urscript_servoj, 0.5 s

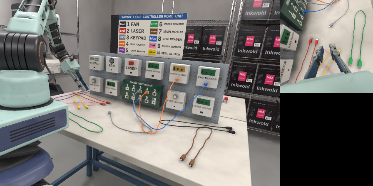R joints -46 49 -3 81 148 -72 -46, 494 242 117, 17 -59 -79, -96 -28 1, 25. Torso joints 417. Base. Camera -257 -544 369, 85 46 -24, 49 -87 7
servoj([-0.8062, 0.8604, -0.0511, 1.4218, 2.5784, -1.2560, -0.8080])
rq_move(209)
set_torso([0.417])
set_base([0.000, 0.000, 0.0000])

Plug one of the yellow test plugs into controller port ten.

servoj([-0.6036, 1.1647, 0.1579, 0.9445, 2.6265, -1.7199, -0.4568])
